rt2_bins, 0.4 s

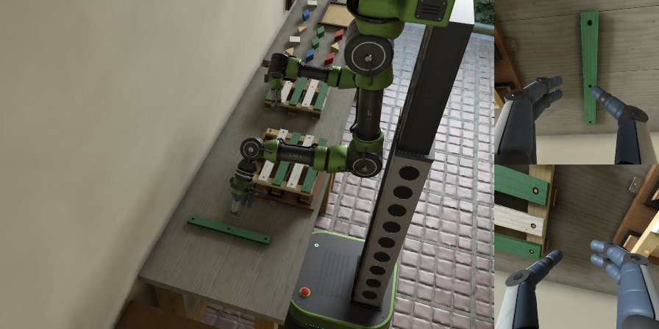R 429 -287 956, 0 0 -100, -35 94 0, 42, tips 0 -30 146, 12 29 147, -12 29 146. L 387 311 947, 1 -2 -100, 21 98 -1, 41, tips 0 30 145, 12 -29 146, -12 -28 146. Base. Camera 60 1357 2231, 20 -68 -70, -96 -29 0

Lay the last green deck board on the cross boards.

0 128 128 128 128 128 128 171 128 128 128 128 128 128 128 128 128 128 136 121 129 128 139 172 128 128 128 128 128 128 128 128 128 128 128 128
